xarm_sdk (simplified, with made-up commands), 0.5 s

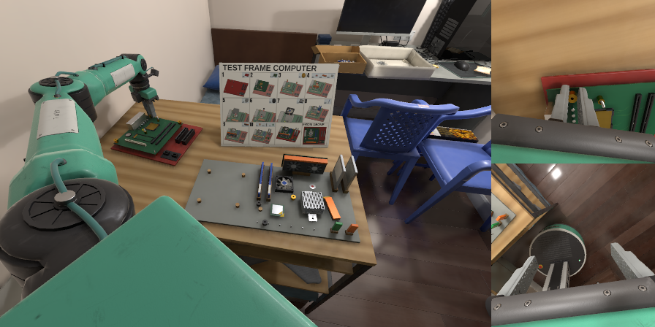R 442 -235 284, 0 0 -100, 0 -100 0, 110. L 458 873 43, 0 0 -100, 12 -99 0, 14. Base. Head 40 47. Camera 115 53 576, 52 44 -73, 64 -77 0
right.set_servo_cartesian([441.6, -235.0, 283.6, 180.0, 0.1, 0.0])
right.set_gripper_position(850)
left.set_servo_cartesian([457.6, 873.4, 43.3, 179.9, 0.2, 6.9])
left.set_gripper_position(105)
base.move(0.0, 0.0, 0.0)
head.move(39.9, 47.1)

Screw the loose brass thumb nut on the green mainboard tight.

right.set_servo_cartesian([441.4, -235.1, 283.6, 180.0, 0.1, 0.0])
left.set_servo_cartesian([456.3, 867.9, 43.6, 179.7, 0.2, -42.7])
left.set_gripper_position(72)
base.move(0.0, 0.1, 0.0)
